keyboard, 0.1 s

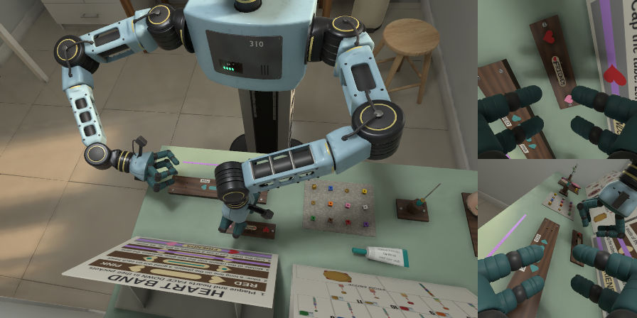R -247 740 400, 95 30 -13, 2 -44 -90, 26, tips 19 -20 109, 19 22 109, -19 22 109, -19 -22 109. L -74 783 278, 0 100 0, -45 1 -89, 26, tips 19 20 109, 19 -22 109, -19 -22 109, -19 22 109. Base. Camera 862, -9 86 50, 99 10 0

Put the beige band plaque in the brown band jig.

R> d9 f3 s4 i2 e1 l4 x2 L> a2 f11 s1 q4 x1
